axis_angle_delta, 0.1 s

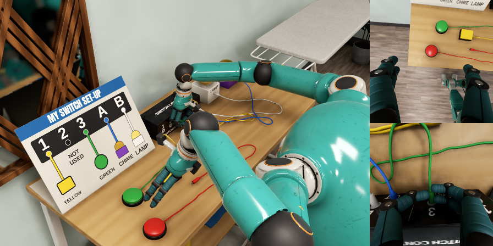R 632 -90 814, 6 0 -100, 2 100 0, 3, tips 0 -12 129, 12 7 130, -12 10 130. L 325 351 1024, 40 1 -92, 1 -100 -1, 126, tips 0 75 145, 12 -74 147, -12 -74 147. Base. Camera -131 873 1725, 49 -63 -60, -79 -61 -1

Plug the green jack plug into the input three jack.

right position: 1.1 -0.1 0.0; rotation: 0.24 -0.80 -0.54 0.2; gripper: 0.0; thumb: 0.0 1.4 -0.9; index: 0.0 -1.2 -0.7; middle: 0.0 -1.2 -0.7
left position: 0.2 0.0 -0.1; rotation: -0.28 0.96 -0.01 0.1
base: 0.0 0.0 0.0
